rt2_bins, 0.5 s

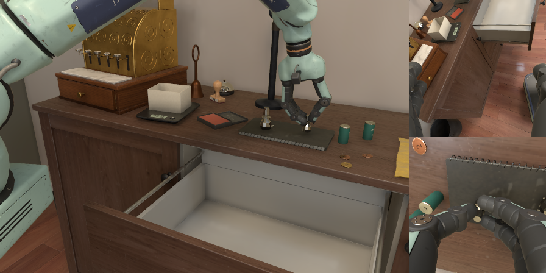R 563 -777 319, 14 -22 -96, 35 92 -16, 2, tips 0 -13 177, 15 9 177, -15 14 178. L 423 76 539, 21 -73 -65, -95 -1 -30, 152, tips 0 92 177, 15 -91 178, -15 -91 178. Camera -372 -611 645, 91 11 -39, 12 -99 0

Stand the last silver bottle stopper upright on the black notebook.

0 128 127 125 128 128 130 255 128 128 128 128 128 128 128 128 128 128 128 128 128 128 128 0 128 128 128 128 128 128 128 128 128
